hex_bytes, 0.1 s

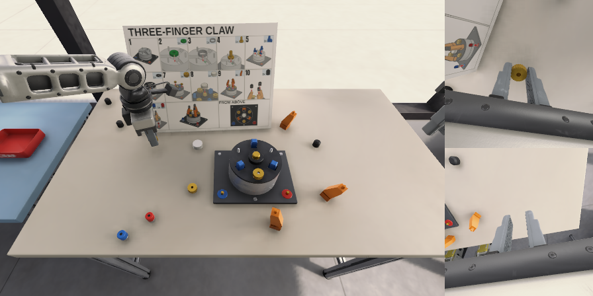R 436 294 284, 0 100 -1, 100 0 1, 22. L -198 438 383, 0 100 0, 32 0 -95, 23. Base. Head 0 52. Camera 486, 0 78 62, 100 0 0

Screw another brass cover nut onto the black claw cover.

800800800800800800CCC86F8507638038046F6E09800800800800800
